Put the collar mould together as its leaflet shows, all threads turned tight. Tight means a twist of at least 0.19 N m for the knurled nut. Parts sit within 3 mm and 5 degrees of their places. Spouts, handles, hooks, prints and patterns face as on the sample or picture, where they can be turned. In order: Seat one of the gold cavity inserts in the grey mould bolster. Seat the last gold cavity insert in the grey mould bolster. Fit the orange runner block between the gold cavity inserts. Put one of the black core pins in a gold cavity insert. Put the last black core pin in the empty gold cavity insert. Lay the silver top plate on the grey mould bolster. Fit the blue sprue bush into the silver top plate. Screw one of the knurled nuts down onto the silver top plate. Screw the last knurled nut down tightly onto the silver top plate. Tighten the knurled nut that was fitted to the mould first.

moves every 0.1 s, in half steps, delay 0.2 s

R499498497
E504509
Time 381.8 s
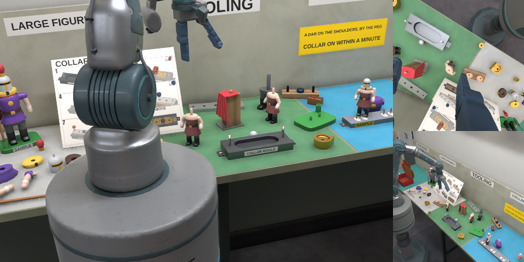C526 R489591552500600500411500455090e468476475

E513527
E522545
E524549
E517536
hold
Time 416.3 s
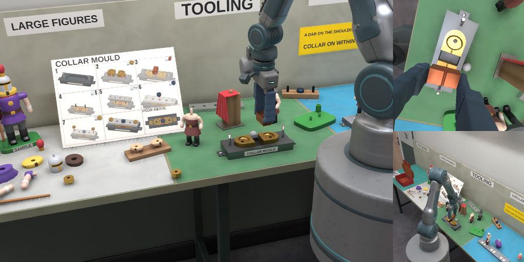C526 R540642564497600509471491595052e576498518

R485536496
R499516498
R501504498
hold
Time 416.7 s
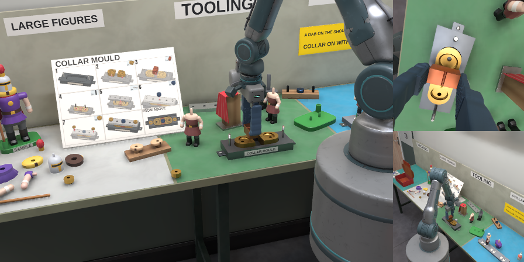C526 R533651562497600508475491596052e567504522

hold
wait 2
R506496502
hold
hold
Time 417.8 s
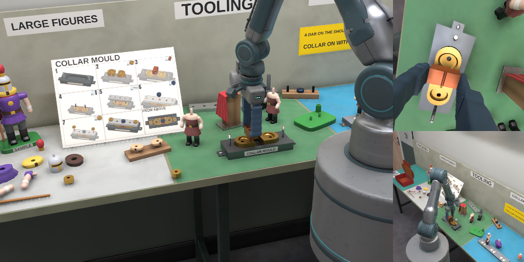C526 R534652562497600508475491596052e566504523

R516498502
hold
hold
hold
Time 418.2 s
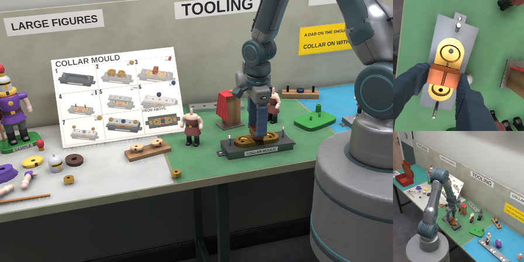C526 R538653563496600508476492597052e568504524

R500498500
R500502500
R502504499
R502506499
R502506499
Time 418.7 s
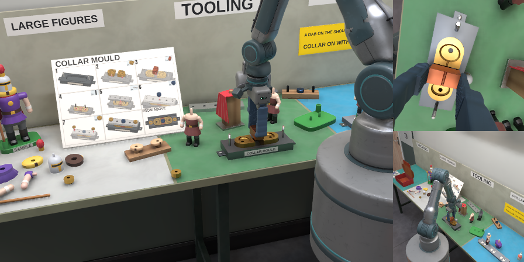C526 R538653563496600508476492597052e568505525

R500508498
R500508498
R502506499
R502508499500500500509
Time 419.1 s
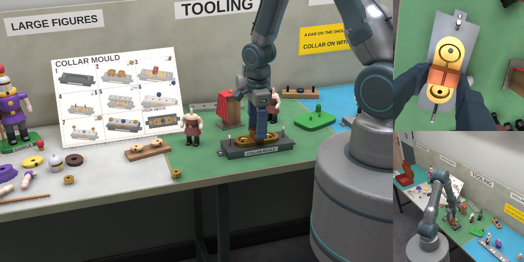C526 R538656563496600508476492597052e566506526

R502508499
R500510498
R500506498
R502506499
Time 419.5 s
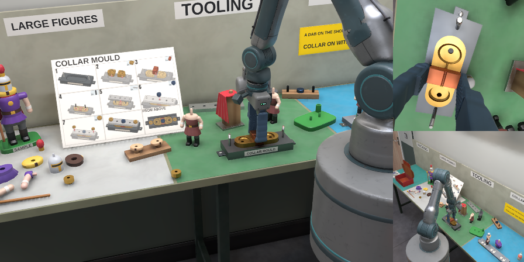C526 R538658563496600508476492597052e566507528

R502506499
R502508499
R502506499
R502504499
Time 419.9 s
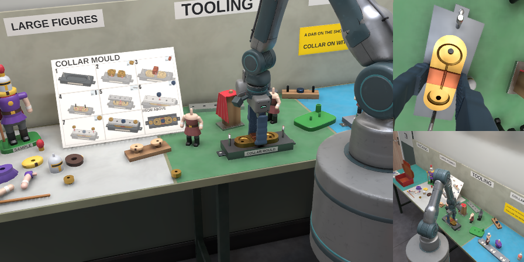C526 R538660563496600508476492597053e564509529

hold
hold
R502498499
hold
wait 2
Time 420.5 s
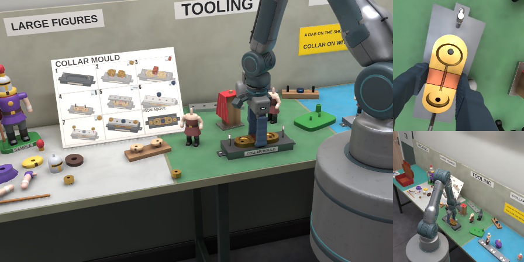C526 R538661563496600507476492597053e564510530

R502498500500500500510
hold
hold
R500498498
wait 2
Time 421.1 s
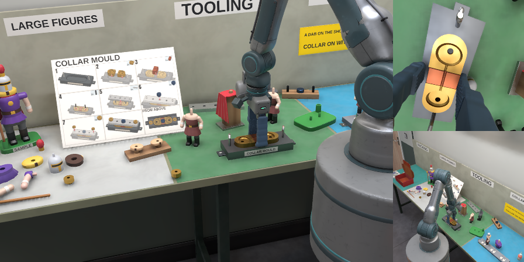C526 R538661564497600507476492597063e564510530

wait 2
R502486500
R503472503502498500500
R517454506502494500500
R537448509500486498460
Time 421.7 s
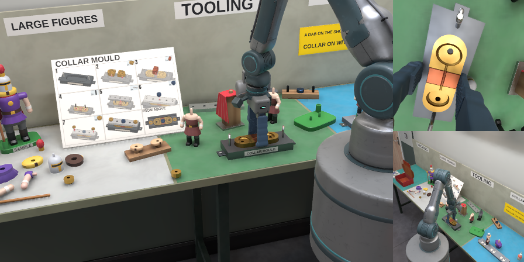C526 R538660564497600507476492597063e564509529

R571454521501472498460
R601470532501458496461
R622484546501446496500
R625492554501438494500
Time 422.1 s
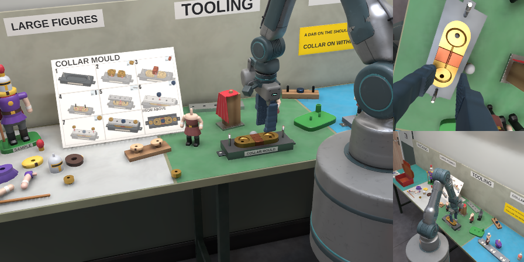C526 R548651567496600508463491592029e572503525

R623496567504432493500
R616498576505430494500
R607498587505426494500
R593496600506420492500
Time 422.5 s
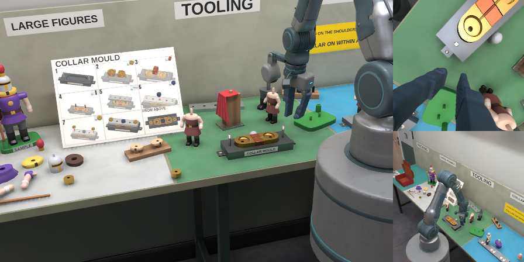C526 R571650578496600508427492568023e586501530

R576496613507418493500
R557496623508416494500
R537496631510418497500
R517496633510420499500
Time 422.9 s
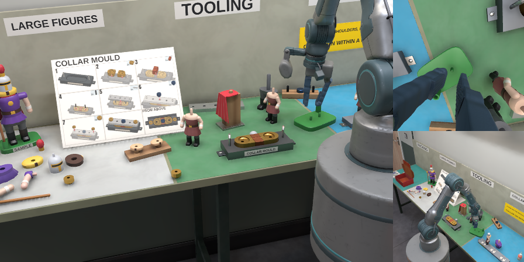C526 R589649599494599508402493520023e597506539

R496496634508424500500
R480494633508428499500
R466494632508432500500
R457494625508436501500
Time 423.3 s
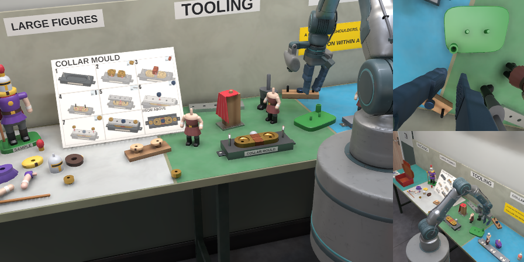C526 R592649626489599509406493466023e601516551

R455496610505446503500
R457496592506456502500
R467496564506470502500
R477496539504482501500
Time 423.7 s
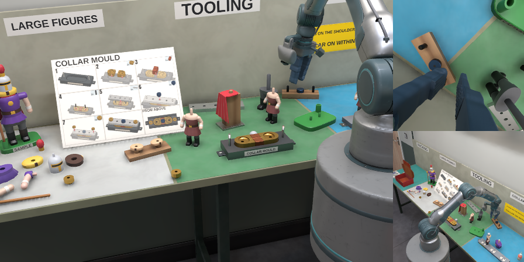C526 R584648650485599506428494430023e599532564

R488496516503492500500
hold
hold
R499498498
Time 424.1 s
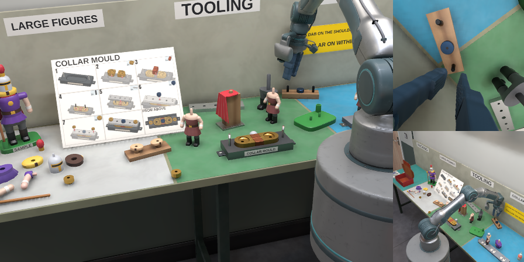C526 R580648658484598506438495422023e598541569

hold
hold
R502508499
R501520502
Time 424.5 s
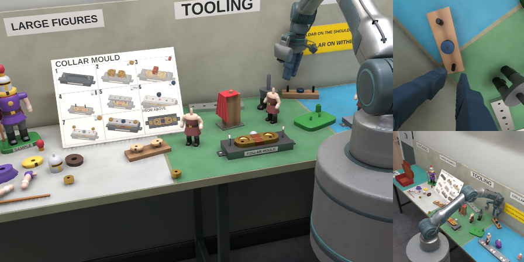C526 R580648658484598507437495422023e597541569

R503534503
R503538503500500503500
R503542500
R502540499
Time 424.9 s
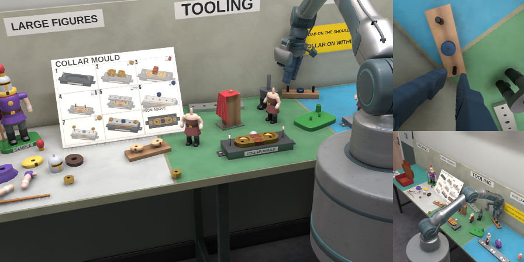C526 R580653659484598507437495422023e597543571

R500530500502500499500
R501518502
hold
hold
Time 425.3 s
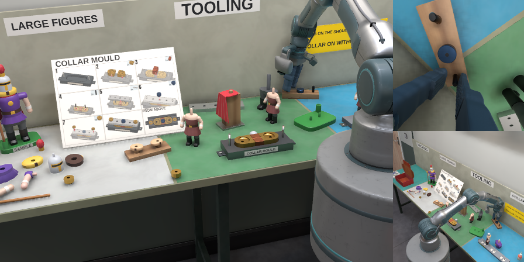C526 R581661660483598507437494422023e598549573

hold
R500496497500500500485
hold
hold
hold
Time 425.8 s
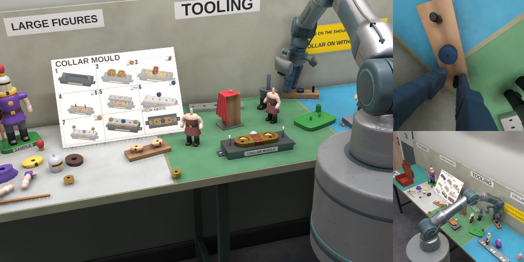C526 R581662660483598507437494422023e598550574

hold
hold
R497498497500500500497
hold
